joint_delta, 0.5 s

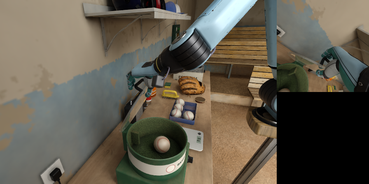R joints -9 14 37 116 100 -60 -85, 692 168 438, 25 -35 -90, 95 -8 29, 54, tips 16 18 125, 21 85 127, 4 89 125, -12 94 121, -28 95 107. Torso joints 788. Camera 499 613 661, 37 -82 -43, -92 -40 -4

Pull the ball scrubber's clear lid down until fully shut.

R419513527667462411831527t499479498i500509499m500505500r500500500l500500500
